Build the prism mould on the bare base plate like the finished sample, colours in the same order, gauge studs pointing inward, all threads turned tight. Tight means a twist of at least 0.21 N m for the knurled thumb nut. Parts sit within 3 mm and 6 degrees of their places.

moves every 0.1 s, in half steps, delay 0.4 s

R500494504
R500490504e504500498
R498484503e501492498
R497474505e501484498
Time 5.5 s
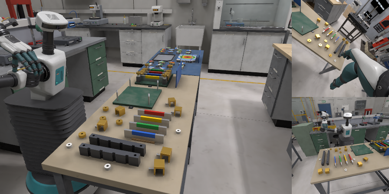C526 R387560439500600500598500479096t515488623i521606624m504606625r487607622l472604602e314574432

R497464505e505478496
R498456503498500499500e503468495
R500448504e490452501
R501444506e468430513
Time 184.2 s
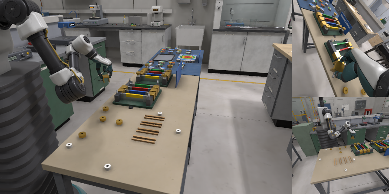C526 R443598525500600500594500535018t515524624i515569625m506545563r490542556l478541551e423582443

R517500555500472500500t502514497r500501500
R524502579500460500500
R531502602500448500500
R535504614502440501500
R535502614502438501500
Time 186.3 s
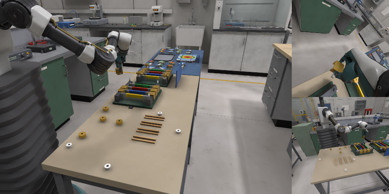C526 R456600567499600499453500588018t516524624i515569625m506545563r490543556l478541551e450559470

R543500428498444499500
R536510438498454499500
R528522451498464499500
R516532470497478501500
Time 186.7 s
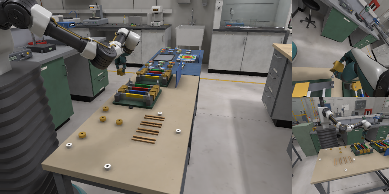C526 R461600560500600499421500562018t516524624i515569625m506545563r490543556l478541551e453554474

R505534484498490499500
R499528494500496500500
R498516496
R498504499
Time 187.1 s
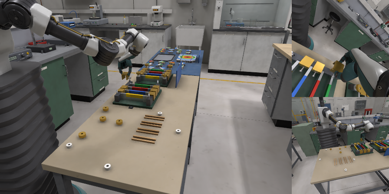C526 R469602548500600499405501533018t516524624i515569625m506545563r490543556l478541551e455551474

hold
hold
hold
R497496498
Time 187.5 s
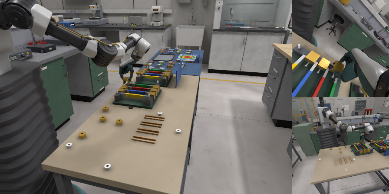C526 R469609546499600498404500528018t516524624i515569625m506545563r490543556l478541551e453553476

hold
R496494495
R496494495
hold
Rt500515497
hold
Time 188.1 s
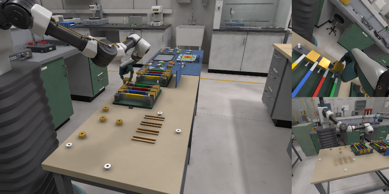C526 R470609546500600498404500528018t516524624i515569625m506545563r490543556l478541551e453553477

hold
R498496499499500502500
R500498500498498503500
R501502503497498505500
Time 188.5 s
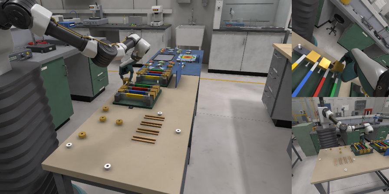C526 R470609546500600498404500528018t516524624i515569625m506545563r490543556l478541551e453553476

R498504503496498502500
R497504501497498501500
R497502498
hold
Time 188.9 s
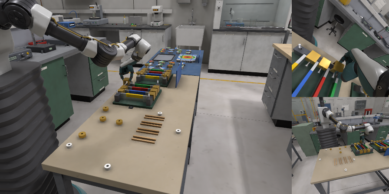C526 R470610546499600497404499527018t515524625i515569625m506545563r490543556l478541551e452553478

hold
hold
hold
hold
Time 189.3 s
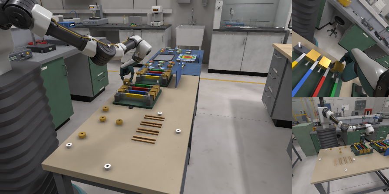C526 R470611547497600496403498526018t515524625i515569625m506545563r490543556l478541551e450553482

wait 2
R498500496500502500500
R496510495
R496520495501504498500
R495524497
R497518498
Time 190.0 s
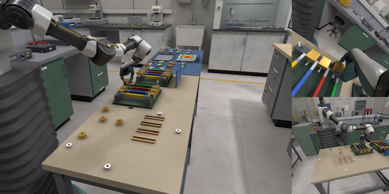C526 R470612547497600496403498526018t515524625i515569625m506545563r490543556l478541551e450553482

R497508498501500498500
hold
hold
hold
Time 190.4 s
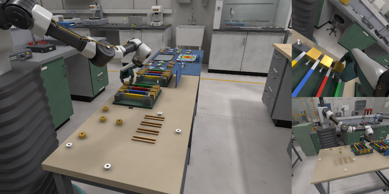C526 R470617546497600496404499528018t515524625i515569625m506545563r490543556l478541551e449555482

hold
R498496499500502500500t501507499i501493499
Rt499500500i500499500
R497496498t500498500i500502500
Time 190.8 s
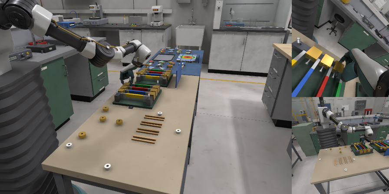C526 R470618546498600496404499528018t515524625i515569625m506545563r490543556l478541551e449555482

Rt500496500i500504500
R498490496t500494500i500507500m500499503r500499502l500499501
R497480498i500505500m500500506r500498504l500498505
R497464498500498500500t500497500m500500506r500499503l500499504
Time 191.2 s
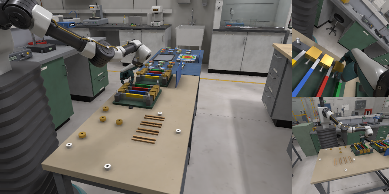C526 R470618547498600496404499529019t515523625i515570626m506545563r490543556l478541551e448555482

R497450498m500500506r500499506
R498440496m500499505l501500502
R496440495m500499504r500499505
R498450496r500500502l500500502
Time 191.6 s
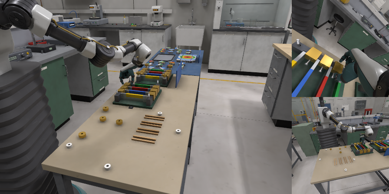C526 R470616547498600496404499529028t515517625i515576626m506544567r490541559l478540554e449555482

R497464498r500500502l500500502
R497482498t501501500
Rl500500502
R498496499t500501500
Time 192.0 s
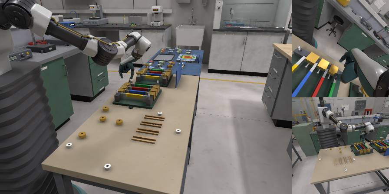C526 R470605546498600496404499528028t515517625i515576626m506543573r490540565l479540556e453552478

hold
R497496498l501499501
B499501497
B496503490
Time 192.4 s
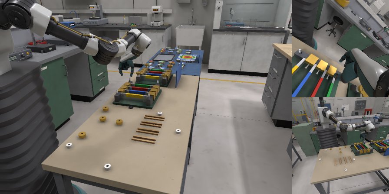C526 R470602546498600496404499528027t515517625i515576626m506543574r490540566l478540559e455550477

B492506478
B488510466
B485514455
B482518445
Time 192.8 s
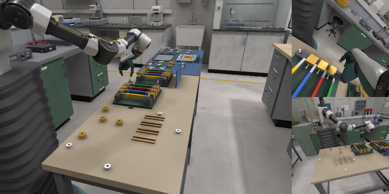C526 R470602546498600496404499529027t515518625i515576626m506543574r490540566l479539560e454550476

B479520436
B476522429
B475524424
B474525421
